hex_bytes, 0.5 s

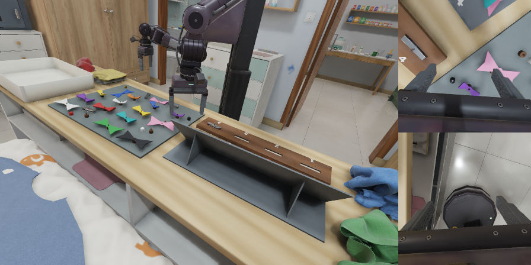R -297 322 1231, 0 100 0, 23 0 97, 110. L -8 299 617, 0 100 0, -97 0 -26, 99. Base. Camera 1157, 6 53 85, 99 -12 0

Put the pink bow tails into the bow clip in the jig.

800800800800800800000779AA77FE7FB800C640BB800800800
